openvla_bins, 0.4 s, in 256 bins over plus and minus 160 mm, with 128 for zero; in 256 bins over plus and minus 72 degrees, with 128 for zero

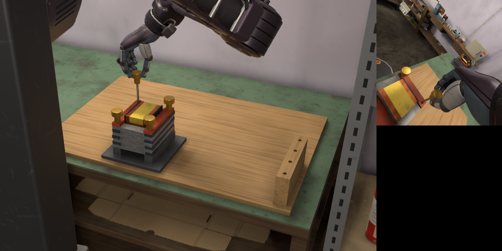R -119 -121 1212, 0 85 52, -99 -7 11, 18, tips 13 23 104, 17 53 106, 3 54 105, -10 48 102, -23 49 92. Base. Camera 700, 1 -86 -51

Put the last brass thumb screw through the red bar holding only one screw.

128 135 133 128 128 128 11 128 128 128 128 128 128 128 128 128 128 128 128 128 128 128 128 128 128
